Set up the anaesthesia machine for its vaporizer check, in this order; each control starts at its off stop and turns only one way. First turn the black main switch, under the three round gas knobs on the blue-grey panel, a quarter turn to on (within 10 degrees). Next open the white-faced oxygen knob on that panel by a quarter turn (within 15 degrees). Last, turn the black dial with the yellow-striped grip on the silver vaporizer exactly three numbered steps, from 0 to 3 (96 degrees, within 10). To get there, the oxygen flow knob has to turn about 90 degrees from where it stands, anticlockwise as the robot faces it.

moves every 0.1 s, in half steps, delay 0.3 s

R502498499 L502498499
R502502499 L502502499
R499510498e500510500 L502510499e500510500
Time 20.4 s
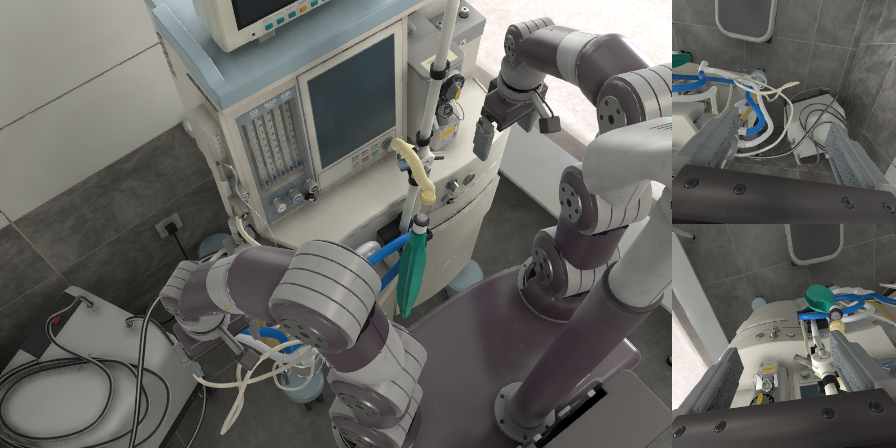C560 R564732422500600501418500442094e580642363 L446748332500600501418500443094e491644310

R499518498e499522498 L500518500e502520499
R502526499e501530497 L499526498e502530499
R502536499e500536500 L499536498e500536500
R502544499e499540503 L502544499e496542501
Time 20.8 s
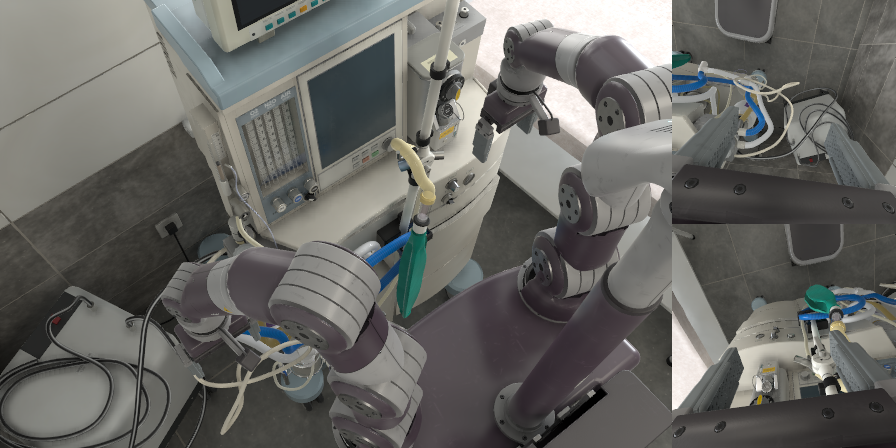C560 R564735422500600501418500442094e580644363 L446751332500600501418500443094e491647310

R500550500e498542505 L502550499e492542503
R500546500e499542503 L500546500e496542501
R499542498e500542500 L500542500e500544500
R501540497e500540500 L502540499e502542499
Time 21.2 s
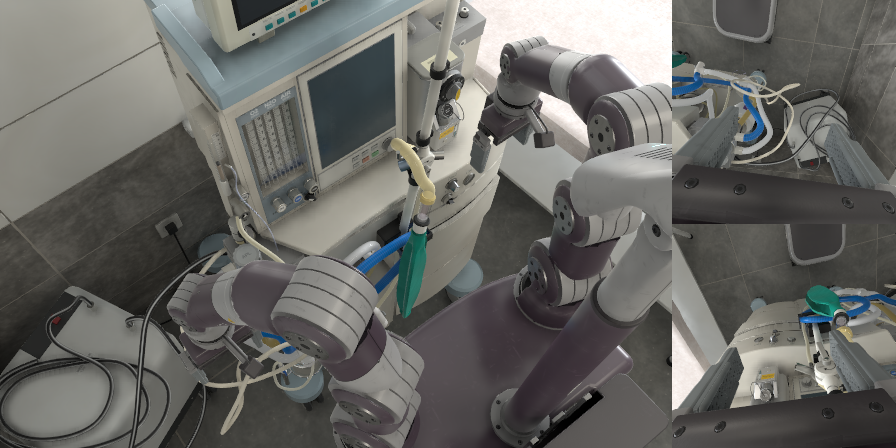C560 R564746422500600501418500442094e580653364 L446761332500600500418500443094e490655310

R502536499e500540500 L501536497e502538499
R502538499e500540500 L501538497e500538500
R502538499e501540497 L502538499e502540499
R502538499e499540498 L500538500e502540499
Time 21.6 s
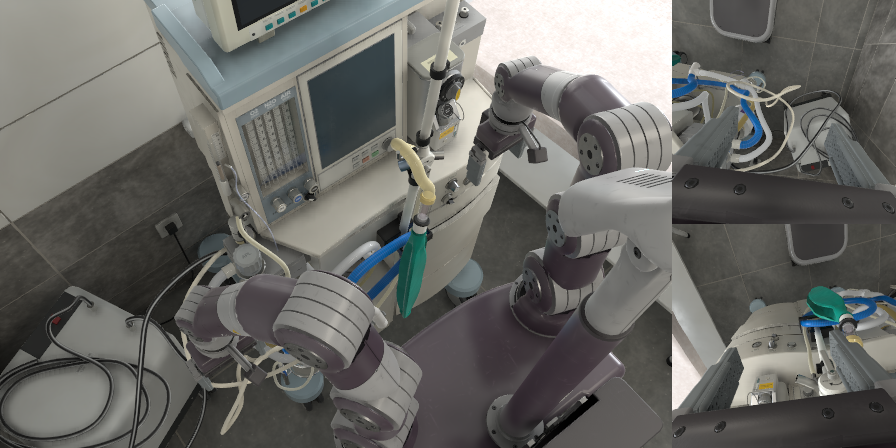C560 R564753422500600501418500442094e580662364 L446769332500600501418500443094e490664310

R500538500e499540498 L502538499e502540499
R499540498e500542500 L502540499e500540500
R501540497e500542500 L500540500e500542500
R502540499e500540500 L499540498e500542500
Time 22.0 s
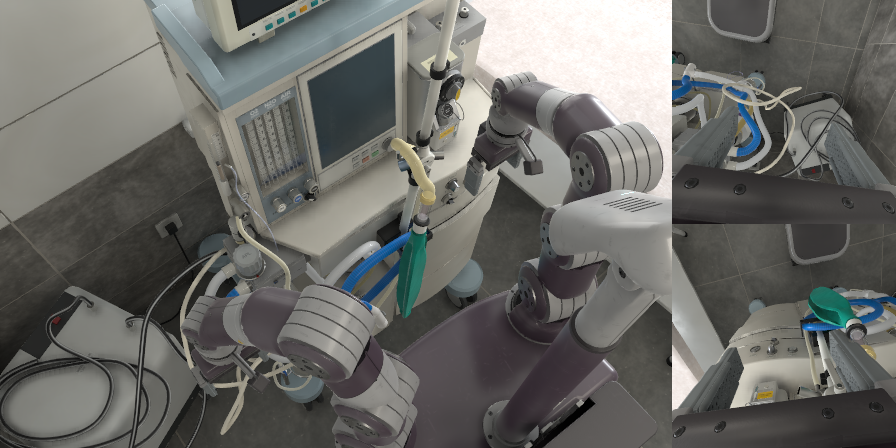C560 R564764422500600501418500442094e580671364 L446779332500600501418500443094e490673310

R502538499e500540500 L501538497e500540500
R502538499e500540500 L502538499e500538500
R500540500e500540500 L502540499e500540500
R500538500e500540500 L500538500e502540499
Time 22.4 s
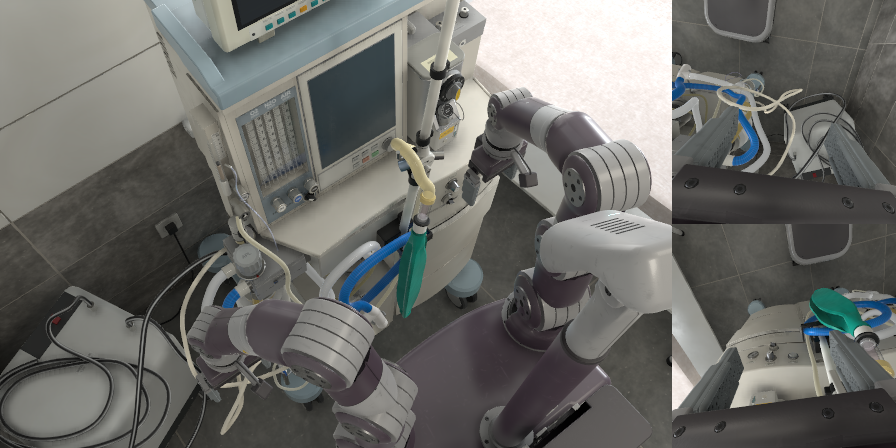C560 R564771422500600501418500442094e580680364 L446787332500600501418500443094e490682310

R501538497e499540498 L500538500e502540499
R501538497e501540497 L502538499e500540500
R502540499e500540500 L501540497e500540500
R500538500e500540500 L500538500e500540500
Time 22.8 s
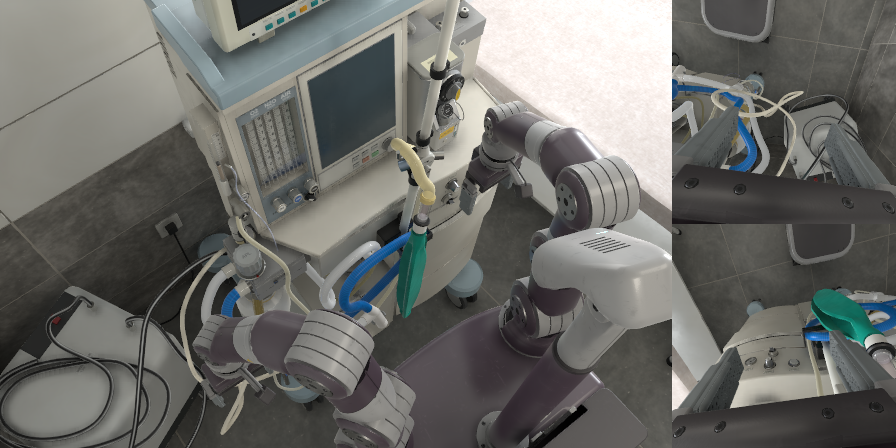C560 R564780422500600501418500442094e580689364 L446796332500600501418500443094e490691310

R500536500e499540498 L500536500e502540499
R500530500e502540495 L502530499e508538497
R502520499e502532493 L501518497e509530495
R501510497e501516496 L501510497e504516499
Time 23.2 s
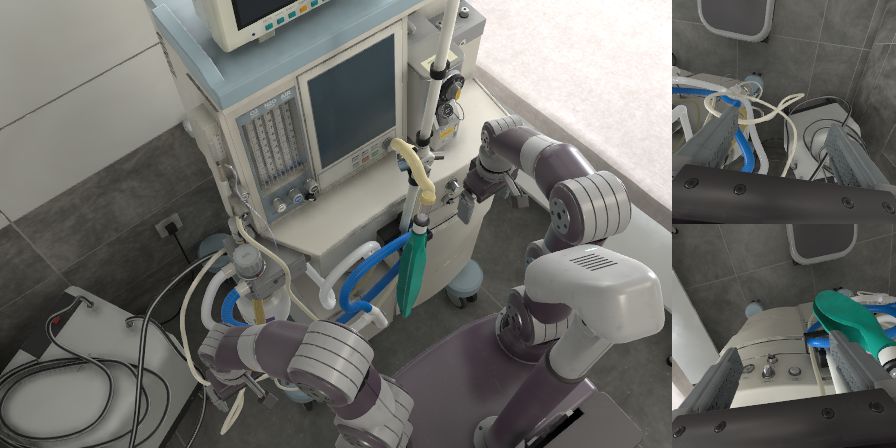C560 R564789422500600501418500442094e580698364 L446805332500600501418500443094e490700310

hold
L500500500
hold
hold
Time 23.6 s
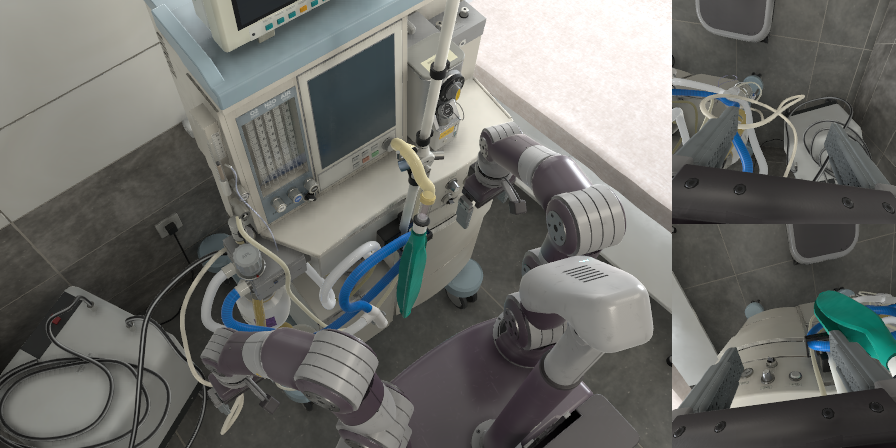C560 R564792421500600501418500442094e580702363 L446808332500600501418500443094e492704310

L502500499
R505500502502500499500 L504498505499504503500
R510498509508500499500 L508494512496510506500
R516496522516502497492 L516488528491520512491
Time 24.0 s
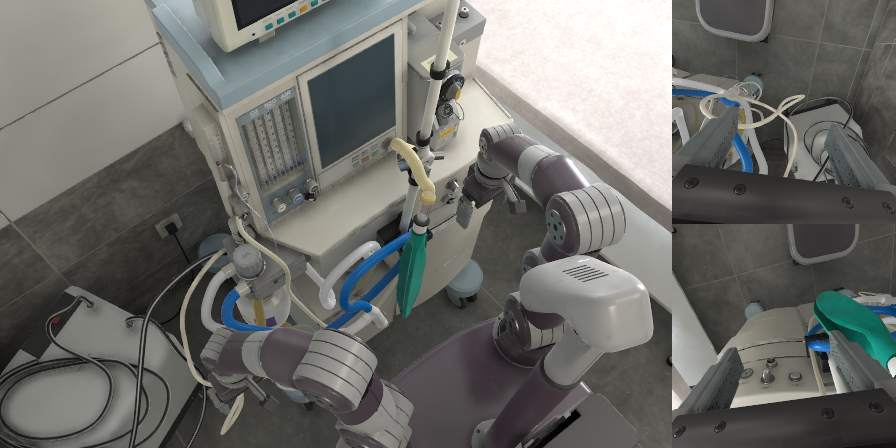C560 R564792422500600501418501442094e580702363 L446808332500600500418500443094e491704310

R527494533526502495500 L524482549490534520500
R534488547536502494485 L532474567489548529482
R537482557545502495500 L541468579489556536500
R534478560548502498492 L546468588495560540473
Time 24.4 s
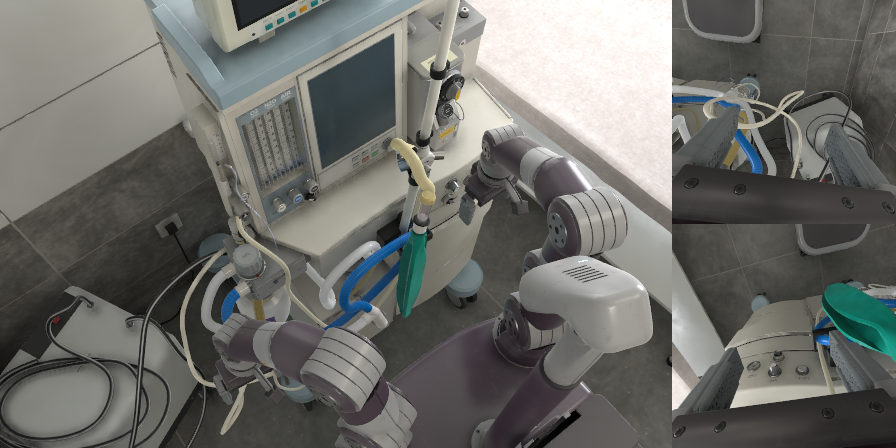C560 R568791428503599516418511444079e581702360 L450805340487599495409486461094e496704310

R526476563549500502500 L547470592499562540500
R514474565551500507492 L549472595501564538491
R504472564551500514500 L547476598501564538500
R492476556546498518492 L543482591502560535490
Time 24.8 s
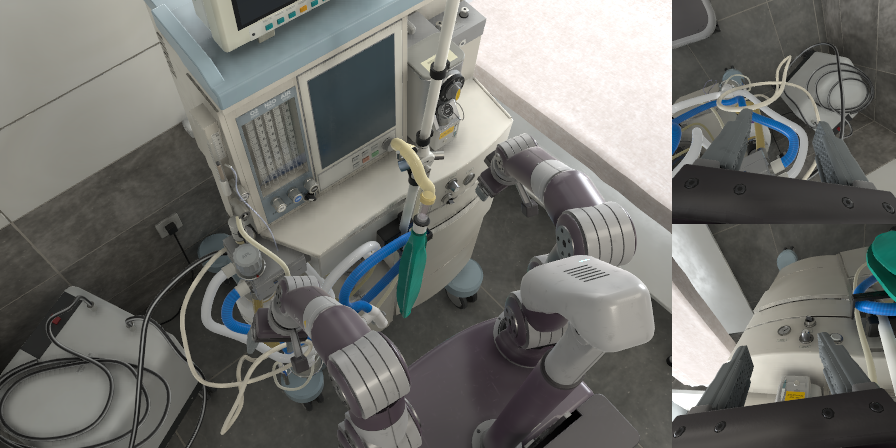C560 R574787439504589545418528451071e582702354 L458798356459591501409459499067e503703308

R491478548538498518500 L536488578500550530500
R488482538530498519500 L530492566500542525500
R484482538530494524493 L531492570499544528491
R479478541534490530500 L534494585497552535500
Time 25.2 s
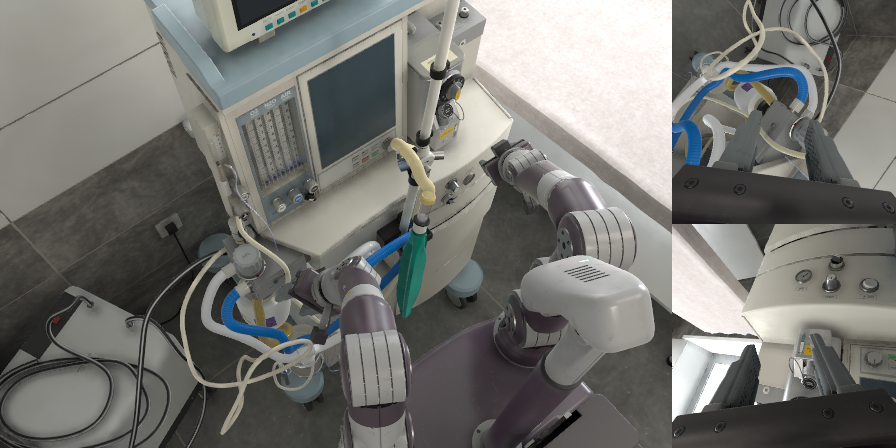C560 R574782453493567574414533462055e582702354 L468794377440576524433436537048e504704312

R474474545536488536492e502508548 L535498600495560540491
R471470544536486540500 L532504608494562542500e516524571
R472466540534480543500 L526508610493560545500
R476464534534476543500 L519516608491560546500
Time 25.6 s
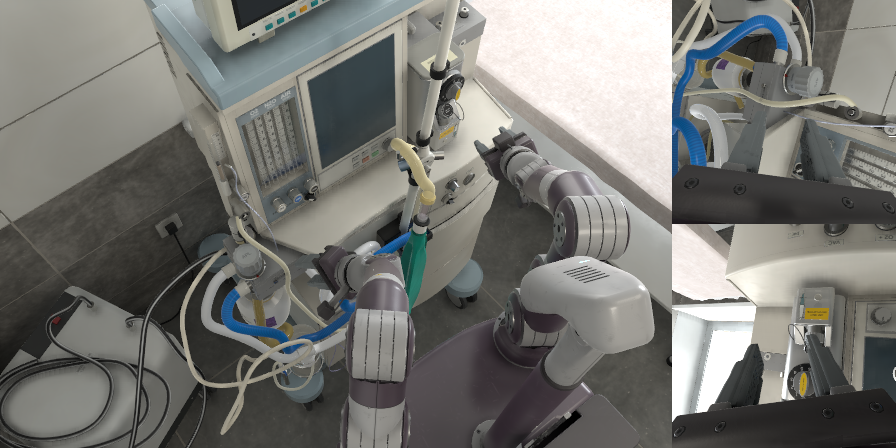C560 R569778461477547585410524463040e582702362 L475793394436563544466425557030e507708322

R481466524531474540500 L513522597490554544500
R487468511527476535500 L506524578492546537500
R492476503522480526500 L503520556493536528500
R497484497515488518500 L499514534496524518500
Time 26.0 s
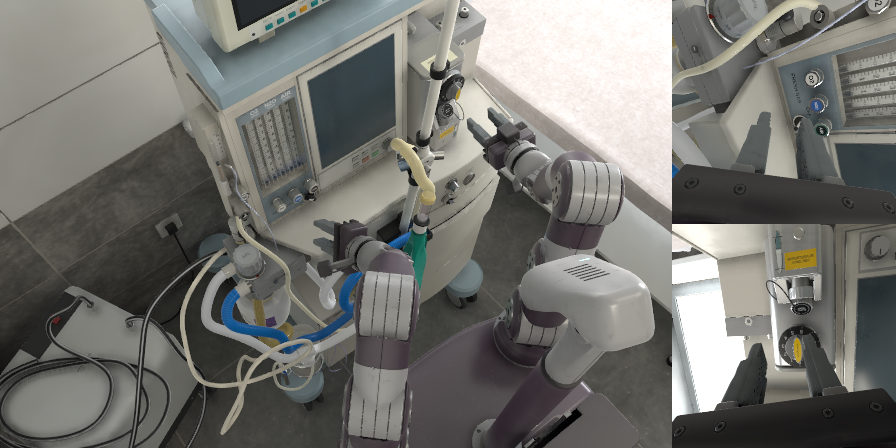C560 R564771469453516587413506451040e585705379 L480796418441545567518427566030e509715339

R499488496508492510500 L500508517498514511500
R501494496504496505500
Re497510491
R499498496 L497500497
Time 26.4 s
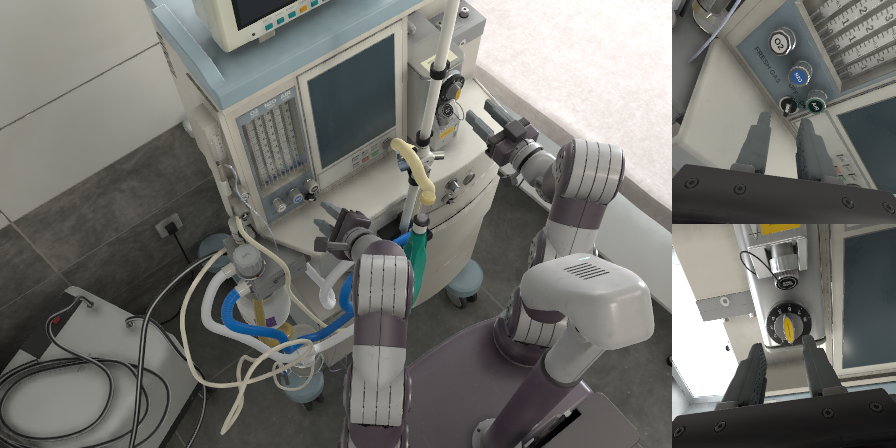C560 R563767469442498582418500442040e589708388 L480799428448540576542435563030e508720346

hold
L496500501501500502489
L493506511
L487512524503500501500
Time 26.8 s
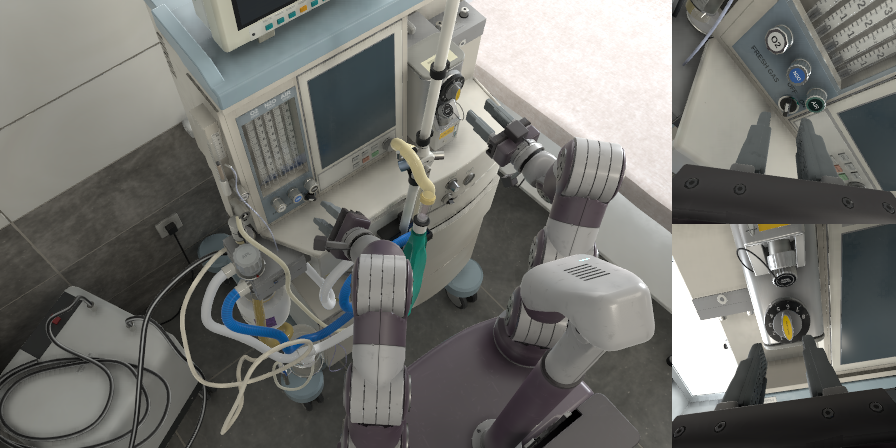C560 R563767469442498582418500442040e589709389 L480799428448539576542435563030e508720346

L479520537505500502500
L475522543506498504500
L475518538
L480512526503500501500
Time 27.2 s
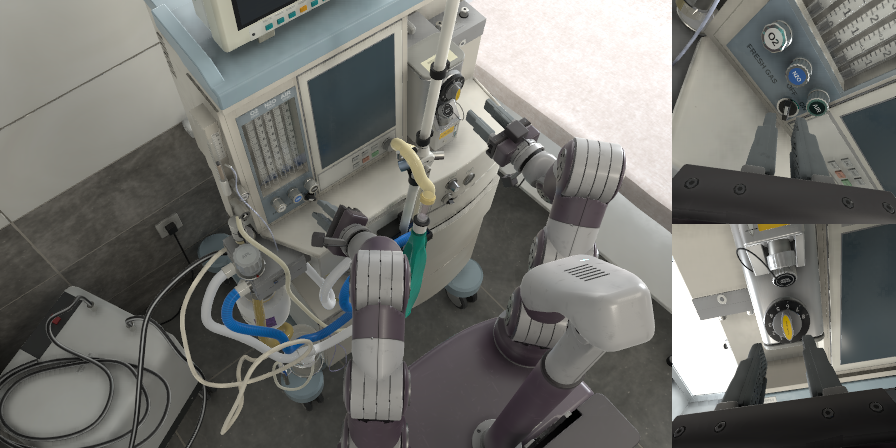C560 R563767469442498582418500442040e589709389 L477802433447537576543434562019e506724352

L486506514
L491502505
L496498501
L497498499500500500481
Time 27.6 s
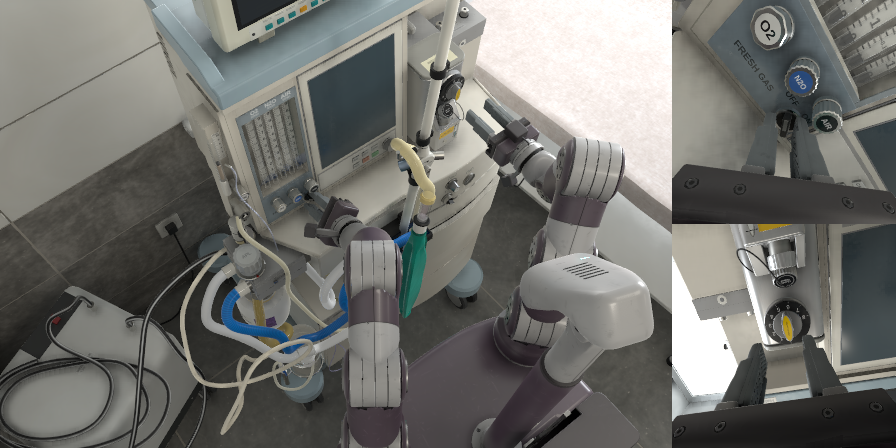C560 R563767469442498582418500442040e589709388 L473806441446535577544434561019e504729357

R499498498
hold
hold
L497502497
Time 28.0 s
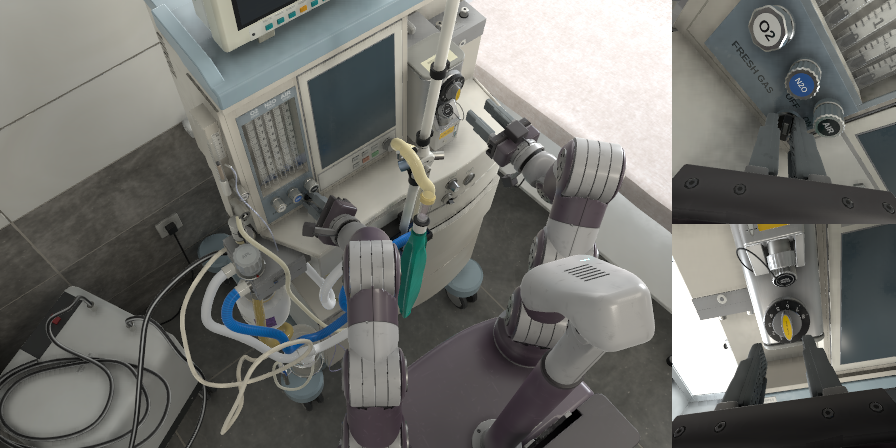C560 R564767469442498582418500442040e589709389 L473805441446535577544434561010e504730358

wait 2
L497502497490506514500
L497502497477514531500
L497502497460524554500
L497502497446534574500
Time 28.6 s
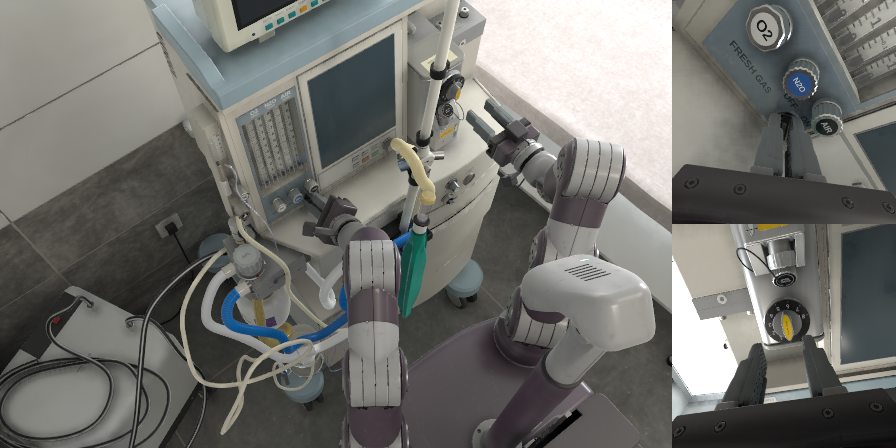C560 R563767469442498582418500442040e589709389 L473805441446534577549437561010e504730358

L497502497440538583500
L497502497439538585500
L497502497441536585500
L497502497443538579500
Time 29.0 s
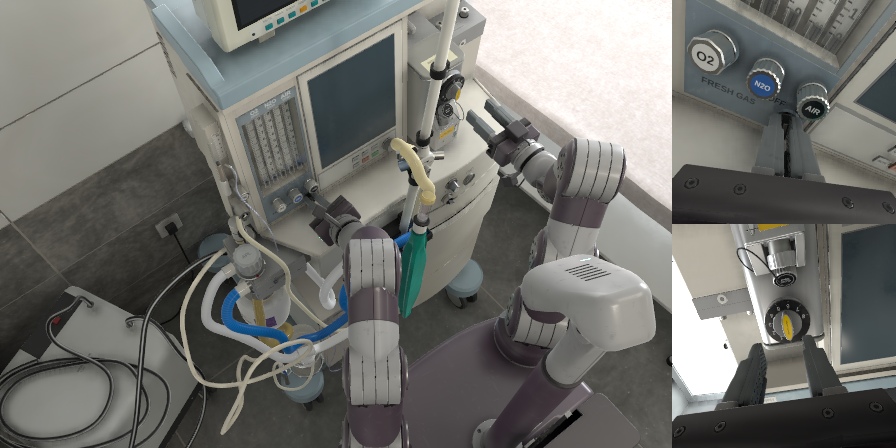C560 R563767469442498582418500442040e589709389 L473805441447534578581494558008e504729358

L497502497454532563500
L497502497469522543500
L496500495482512521500
hold
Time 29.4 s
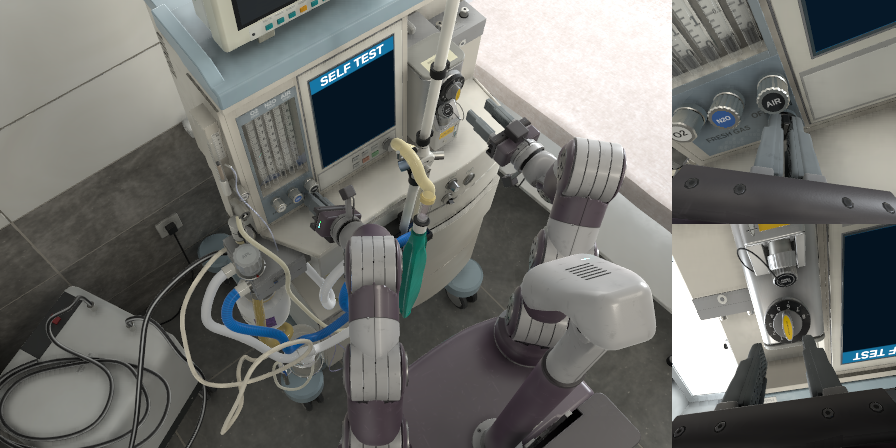C560 R563767469442498582418500442040e589709388 L473805441446533577574563525010e504729359

hold
L498500494498500501510
L499498492498500501508
L506496481499500498500
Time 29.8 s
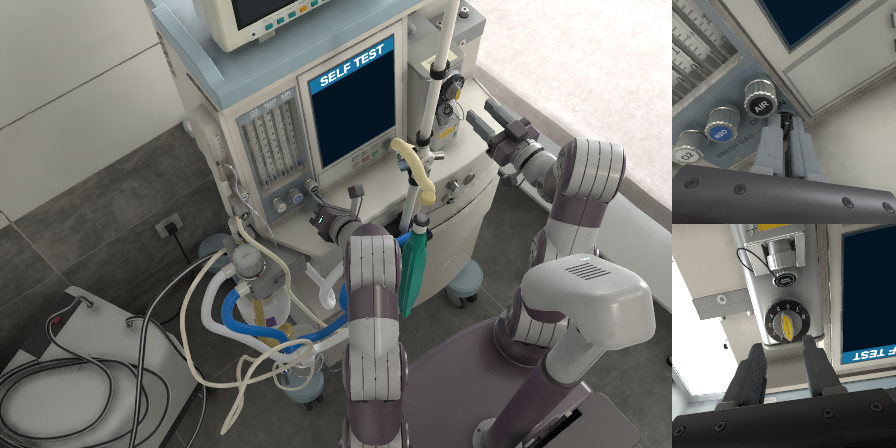C560 R563767469442498582418500442040e589709388 L473805441446534577571567520010e504729359

L515496469501500496500
L518488460
L511478452500500500517
L485462446
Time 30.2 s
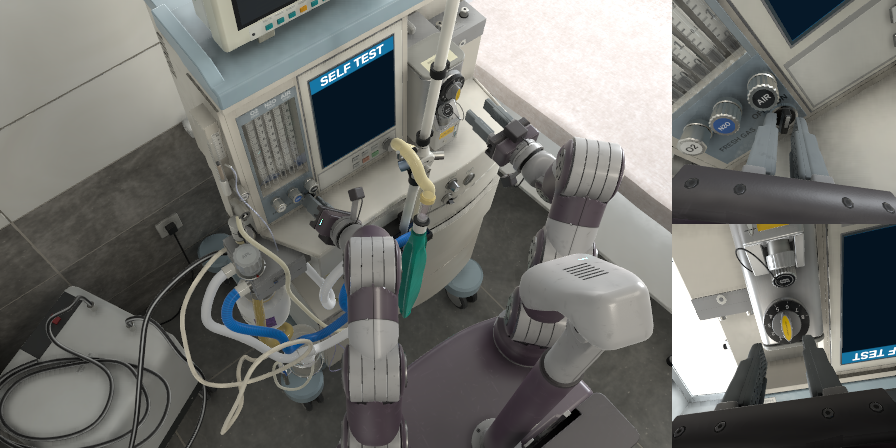C560 R563767469442498582418500442040e589709388 L474805438446535577572566520018e505727357

L459448444
L440448456
L433456473503498501500
L440478498503498503500
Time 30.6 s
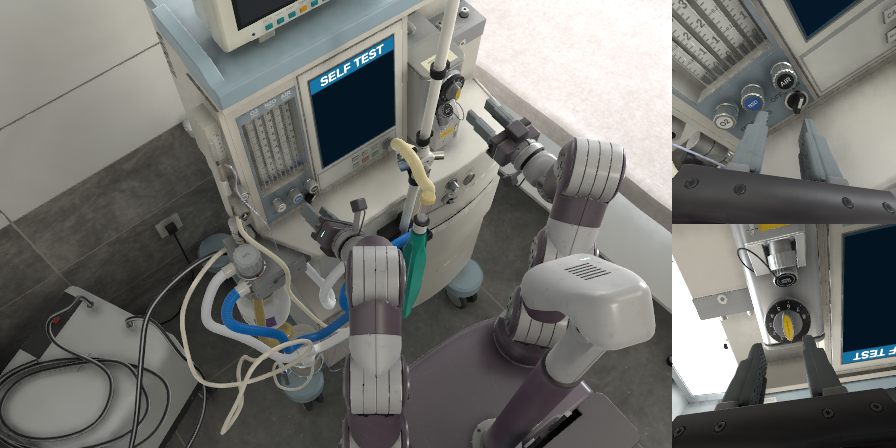C560 R563767469442498582418500442040e589709389 L472798427447535577572567520035e504719347

L453502517503498503500
L468512524503500503500
L479510520503500501500
L491504510
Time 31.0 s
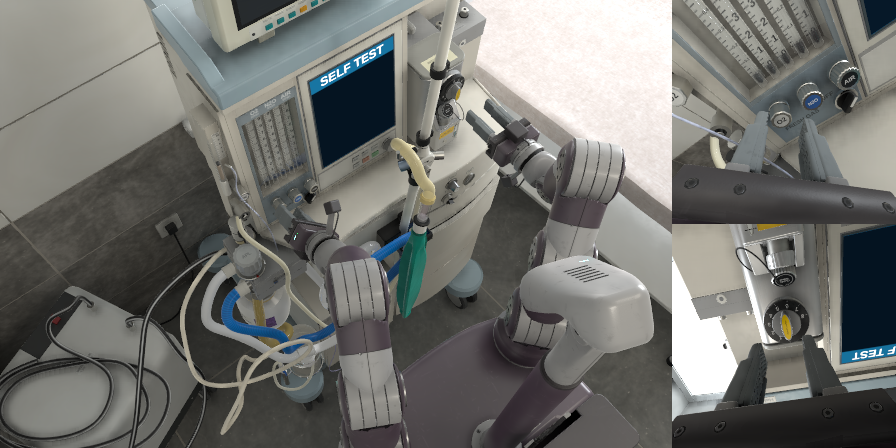C560 R563767469442498582418500442040e589709389 L459793426446532577571567522035e497718344

hold
hold
L499498496500500500465
hold
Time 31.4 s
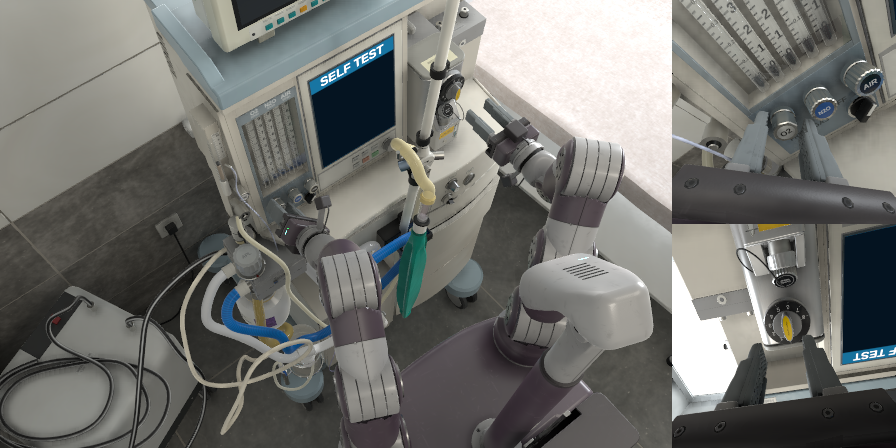C560 R563767469442498582418500442040e589709389 L457795429446532578571567522035e496720347

hold
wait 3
L499498496512494485500
L499498496525486468500
L499496496538476446500
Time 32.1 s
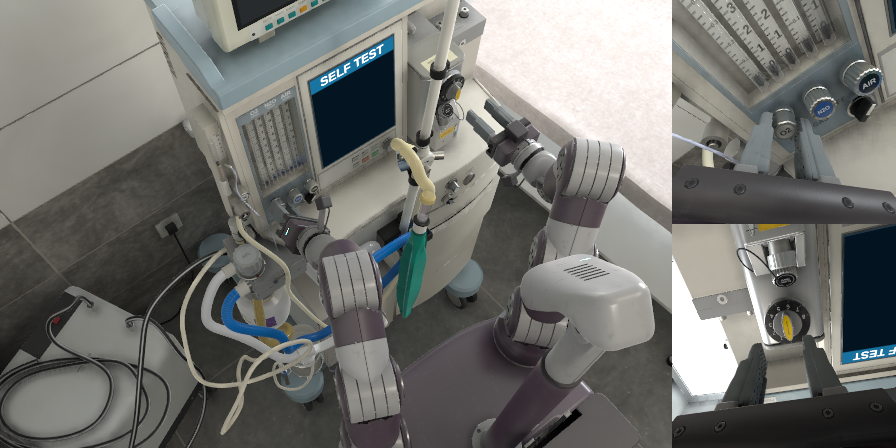C560 R563767469442498582418500442040e589709389 L457795429446532578570567522026e496720347

L497496497551468427500
L497496497559464415500
L495496498561464415500
L493496498560462417500e498500501
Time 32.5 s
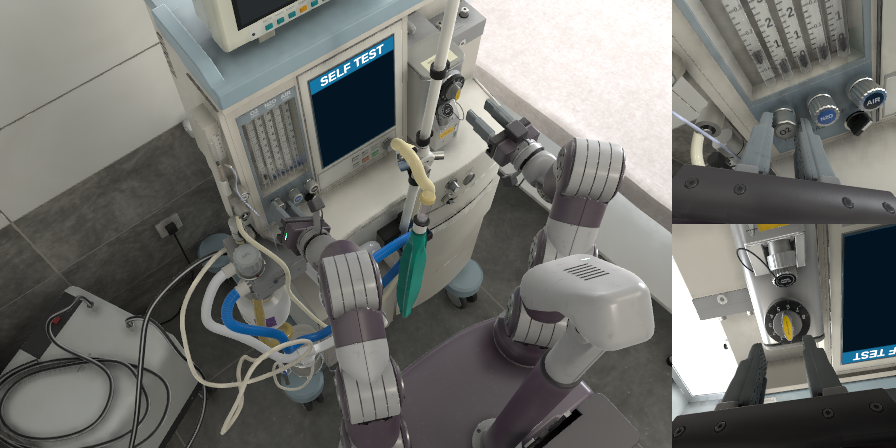C560 R563767469442498582418500442040e589709389 L457795429446532578584528547025e496720347

L492496496556462419500
L492496496545468435500
L492498494529476456500
L492498494515486476500
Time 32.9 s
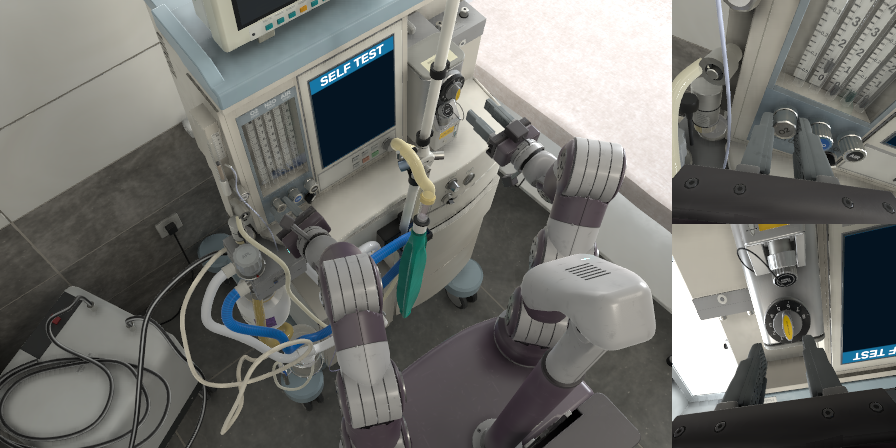C560 R563767469442498582418500442040e589709389 L458795429447531579569461561025e496720346

hold
hold
R489498506499500498488 L491498493500494500510
R478500516 L494496489500494500508
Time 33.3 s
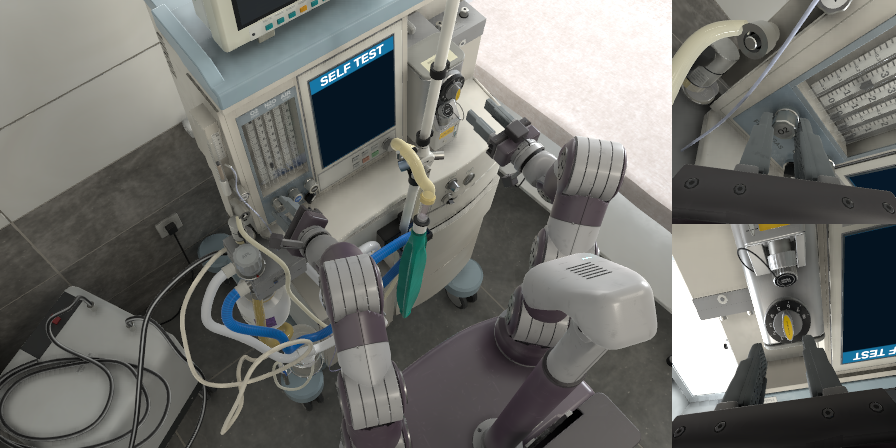C560 R564767469442498582418500442040e589709389 L458794429447531579547433558026e496721345

R466500529 L505494483497496499500
R463500541 L515490476
R469500539 L530482458497500499500
R476498528 L539474442497500497528
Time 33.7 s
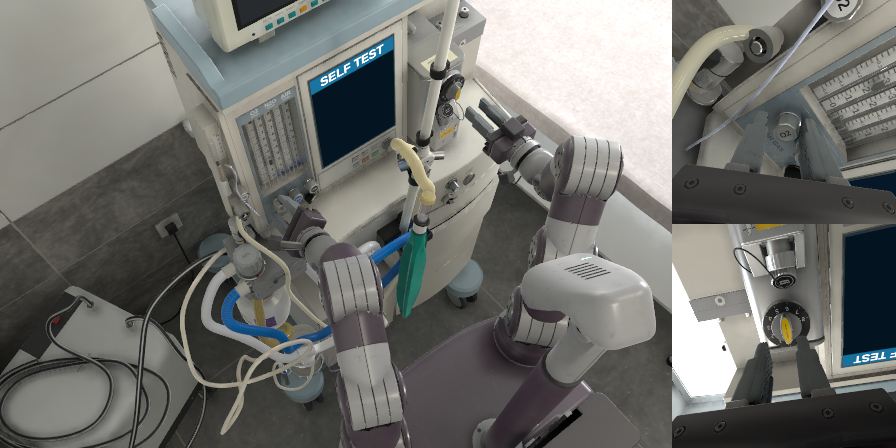C560 R560767472442498582418500442028e587709391 L457794428446531578546433559034e496720344

R483496517502500499500 L540474439497500497500
R490496508 L533478448
R495498504 L517488469497500499500
R498498501 L505496490
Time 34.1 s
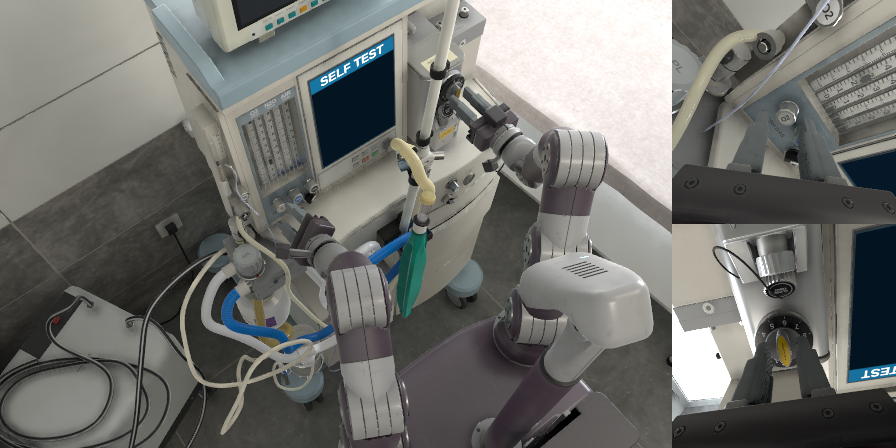C560 R553768481442498582418500442028e584711396 L464790418446534577544434560050e501714334

hold
R499496498500500500472
R501496496
hold
